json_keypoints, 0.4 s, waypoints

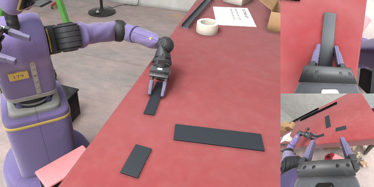R 359 4 912, 49 82 -29, 77 -56 -31, 68. L 313 413 635, 55 -44 -71, -63 -78 0, 36. Camera 1072 20 1240, -75 32 -58, 40 92 0
{"right": {"points": [300.7, -94.7, 947.7, 325.2, 28.9, 926.2, 392.6, -20.5, 898.7]}, "left": {"points": [247.1, 465.8, 719.8, 295.3, 391.0, 634.6, 330.3, 434.3, 634.6]}}

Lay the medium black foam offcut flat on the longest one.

{"right": {"points": [300.7, -94.7, 947.4, 325.3, 28.9, 926.1, 392.7, -20.5, 898.6]}, "left": {"points": [247.5, 465.5, 722.5, 298.2, 393.7, 637.4, 328.3, 431.0, 637.4]}}
